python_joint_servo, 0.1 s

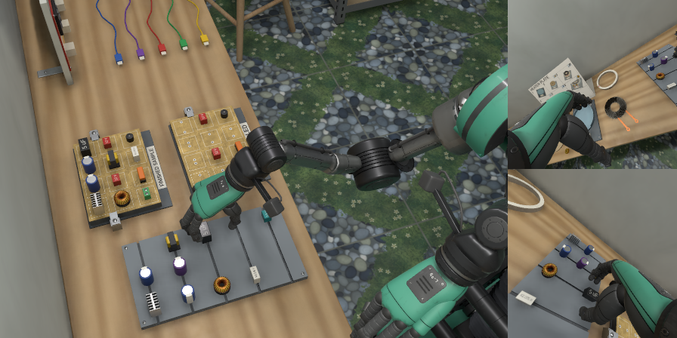R joints 43 23 5 102 16 -97 9, 598 -354 70, 0 -1 -100, 98 -21 0, 54, tips 15 12 125, 24 81 125, 7 81 125, -10 40 66, -21 39 59. L joints 123 28 -78 107 77 -98 76, 491 10 278, 0 0 -100, -100 0 0, 96, tips 15 12 123, 21 -106 124, 4 -106 125, -13 -107 122, -28 -104 102. Torso joints 169. Base. Camera 832 210 1104, -29 -51 -81, -87 49 1
right.servo_j([0.749, 0.397, 0.080, 1.779, 0.275, -1.684, 0.155])
right.gripper.move(0.054)
right.move_thumb(0.015, 0.012, 0.125)
right.move_index(0.024, 0.081, 0.125)
right.move_middle(0.007, 0.081, 0.125)
right.move_ring(-0.010, 0.040, 0.066)
right.move_little(-0.021, 0.039, 0.059)
left.servo_j([2.141, 0.492, -1.353, 1.867, 1.339, -1.716, 1.330])
left.gripper.move(0.096)
left.move_thumb(0.015, 0.012, 0.123)
left.move_index(0.021, -0.106, 0.124)
left.move_middle(0.004, -0.106, 0.125)
left.move_ring(-0.013, -0.107, 0.122)
left.move_little(-0.028, -0.104, 0.102)
torso.move(0.169)
base.move(0.000, 0.000, 0.000)

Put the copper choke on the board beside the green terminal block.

right.servo_j([0.804, 0.323, -0.036, 1.745, 0.196, -1.680, 0.234])
right.move_thumb(0.015, 0.013, 0.125)
